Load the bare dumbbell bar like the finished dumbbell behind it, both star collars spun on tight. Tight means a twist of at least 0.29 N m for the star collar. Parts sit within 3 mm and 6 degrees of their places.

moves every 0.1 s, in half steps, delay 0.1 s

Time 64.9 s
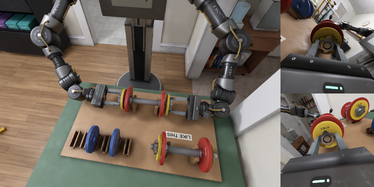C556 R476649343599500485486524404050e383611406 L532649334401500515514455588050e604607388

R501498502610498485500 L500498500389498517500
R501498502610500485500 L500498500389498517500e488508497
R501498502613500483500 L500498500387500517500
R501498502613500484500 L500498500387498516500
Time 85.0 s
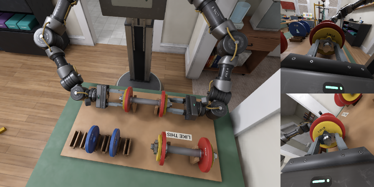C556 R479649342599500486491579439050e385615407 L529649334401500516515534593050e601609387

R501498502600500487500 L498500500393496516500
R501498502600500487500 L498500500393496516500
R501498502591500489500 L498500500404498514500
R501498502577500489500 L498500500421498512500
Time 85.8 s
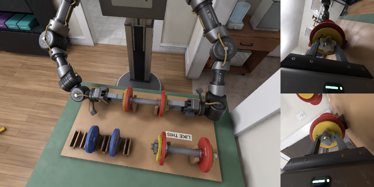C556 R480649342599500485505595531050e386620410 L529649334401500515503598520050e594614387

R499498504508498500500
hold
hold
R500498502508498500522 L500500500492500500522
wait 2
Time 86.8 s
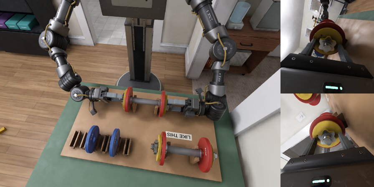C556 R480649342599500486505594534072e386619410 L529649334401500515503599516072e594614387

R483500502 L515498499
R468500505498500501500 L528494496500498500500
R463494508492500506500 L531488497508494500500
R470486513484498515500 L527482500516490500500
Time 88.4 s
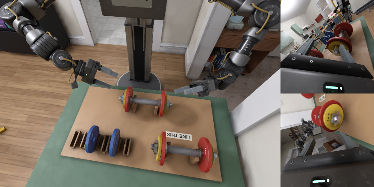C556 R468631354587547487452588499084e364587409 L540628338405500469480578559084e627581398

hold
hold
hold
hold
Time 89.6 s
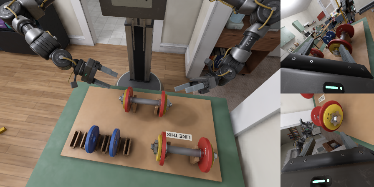C556 R468631354587548487451587499084e364586408 L541626339406500465478576561084e630580402

done
